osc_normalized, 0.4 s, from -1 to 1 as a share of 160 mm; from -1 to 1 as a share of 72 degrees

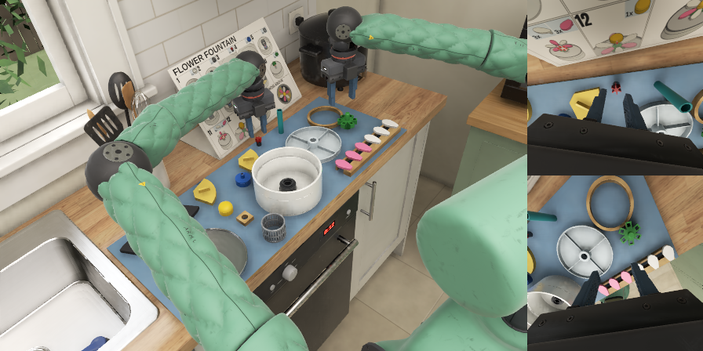R 800 -240 158, 0 0 -100, -1 -100 0, 56. L 901 -11 70, 0 0 -100, 1 -100 0, 31. Camera -57 337 799, 70 -26 -67, -42 -90 -10

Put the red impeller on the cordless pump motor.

[-0.001, -0.002, 0.000, 0.000, 0.000, 0.000, -0.01, 0.010, -0.002, -0.027, -0.004, 0.000, 0.109, 0.44]
